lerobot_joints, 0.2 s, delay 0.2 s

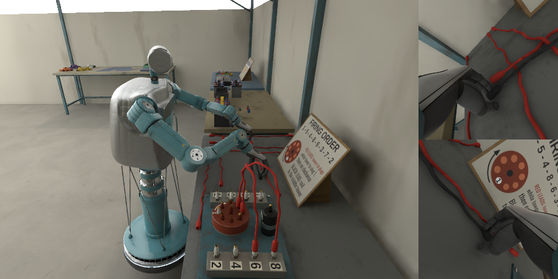R joints 58 20 -58 83 14 -80 41, 613 -153 8, 2 -26 -97, 100 7 1, 33, tips 15 23 125, 22 71 125, 4 71 125. L joints 57 44 -61 98 28 -73 59, 574 260 9, -1 5 -100, -99 -16 0, 30, tips 15 -25 124, 21 -69 126, 4 -69 125. Torso joints 269. Base. Camera 440 -1266 699, -6 91 -41, 100 6 -2
{"right_j1.pos": 58.2, "right_j2.pos": 20.1, "right_j3.pos": -57.9, "right_j4.pos": 83.3, "right_j5.pos": 14.5, "right_j6.pos": -79.9, "right_j7.pos": 40.9, "right_grip.pos": 34, "right_thumb_x.pos": 15.1, "right_thumb_y.pos": 23.2, "right_thumb_z.pos": 124.9, "right_index_x.pos": 21.6, "right_index_y.pos": 71.0, "right_index_z.pos": 125.0, "right_middle_x.pos": 4.0, "right_middle_y.pos": 70.8, "right_middle_z.pos": 125.3, "left_j1.pos": 56.8, "left_j2.pos": 43.9, "left_j3.pos": -60.9, "left_j4.pos": 98.3, "left_j5.pos": 28.0, "left_j6.pos": -73.3, "left_j7.pos": 59.1, "left_grip.pos": 31, "left_thumb_x.pos": 15.1, "left_thumb_y.pos": -24.6, "left_thumb_z.pos": 124.3, "left_index_x.pos": 21.0, "left_index_y.pos": -69.4, "left_index_z.pos": 125.5, "left_middle_x.pos": 4.4, "left_middle_y.pos": -69.2, "left_middle_z.pos": 125.4, "t1.pos": 269.5, "forward.pos": 0.0, "left.pos": 0.0, "turn_left.pos": 0.0}

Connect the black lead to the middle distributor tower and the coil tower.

{"right_j1.pos": 58.1, "right_j2.pos": 20.1, "right_j3.pos": -57.9, "right_j4.pos": 83.0, "right_j5.pos": 14.6, "right_j6.pos": -79.9, "right_j7.pos": 40.8, "right_grip.pos": 33, "right_thumb_x.pos": 15.3, "right_thumb_y.pos": 23.3, "right_thumb_z.pos": 124.9, "right_index_x.pos": 20.4, "right_index_y.pos": 70.1, "right_index_z.pos": 126.0, "right_middle_x.pos": 4.0, "right_middle_y.pos": 70.7, "right_middle_z.pos": 125.3, "left_j1.pos": 56.8, "left_j2.pos": 41.7, "left_j3.pos": -61.2, "left_j4.pos": 97.7, "left_j5.pos": 26.5, "left_j6.pos": -75.1, "left_j7.pos": 60.7, "left_grip.pos": 31, "left_thumb_x.pos": 15.5, "left_thumb_y.pos": -24.6, "left_thumb_z.pos": 124.6, "left_index_x.pos": 21.3, "left_index_y.pos": -68.8, "left_index_z.pos": 126.0, "left_middle_x.pos": 4.4, "left_middle_y.pos": -69.3, "left_middle_z.pos": 125.8, "t1.pos": 269.3, "forward.pos": 0.0, "left.pos": -0.2, "turn_left.pos": 0.0}
